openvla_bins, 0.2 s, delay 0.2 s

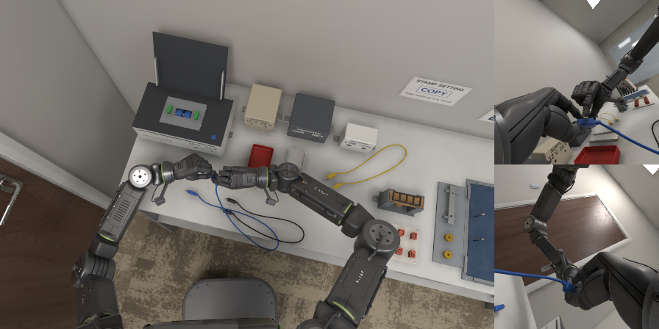R -85 44 1035, -83 -10 55, -56 10 -82, 8, tips 13 24 105, 13 54 105, 5 37 62, -8 34 56, -18 32 50. L -100 31 1041, 78 22 58, -60 53 60, 0, tips 10 -30 104, 16 -46 105, 5 -38 52, -8 -36 47, -18 -35 43. Base. Camera 1159, 1 -31 -95

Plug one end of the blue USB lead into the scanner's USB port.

128 128 128 128 128 128 15 127 127 128 128 126 128 128 128 128 128 128 128 128 128 128 128 128 128 128 128 128 1 129 127 128 128 128 128 128 128 128 128 128 128 128 128 128 128 128 128
